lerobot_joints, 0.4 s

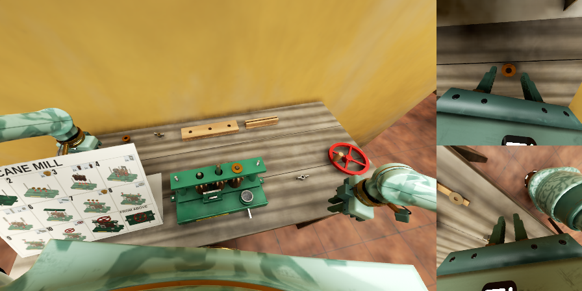R joints 29 80 -63 120 82 -66 -8, 301 -358 58, 4 13 -99, -93 36 1, 19. L joints 84 66 -118 78 110 -61 29, 428 498 49, 0 0 -100, 0 100 0, 52. Torso joints 376. Base. Camera 125 4 621, 57 4 -82, 6 -100 0
{"right_j1.pos": 29.2, "right_j2.pos": 79.8, "right_j3.pos": -62.9, "right_j4.pos": 120.1, "right_j5.pos": 82.2, "right_j6.pos": -65.9, "right_j7.pos": -8.0, "right_grip.pos": 17, "left_j1.pos": 84.2, "left_j2.pos": 65.7, "left_j3.pos": -118.0, "left_j4.pos": 77.8, "left_j5.pos": 110.0, "left_j6.pos": -60.9, "left_j7.pos": 28.7, "left_grip.pos": 48, "t1.pos": 375.9, "forward.pos": 0.0, "left.pos": 0.0, "turn_left.pos": 0.0}

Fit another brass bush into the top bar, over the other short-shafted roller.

{"right_j1.pos": 29.1, "right_j2.pos": 79.8, "right_j3.pos": -62.9, "right_j4.pos": 120.1, "right_j5.pos": 82.2, "right_j6.pos": -65.8, "right_j7.pos": -8.0, "right_grip.pos": 17, "left_j1.pos": 81.5, "left_j2.pos": 63.3, "left_j3.pos": -117.8, "left_j4.pos": 74.8, "left_j5.pos": 109.7, "left_j6.pos": -58.6, "left_j7.pos": 28.3, "left_grip.pos": 42, "t1.pos": 375.9, "forward.pos": 0.1, "left.pos": -0.1, "turn_left.pos": 0.0}
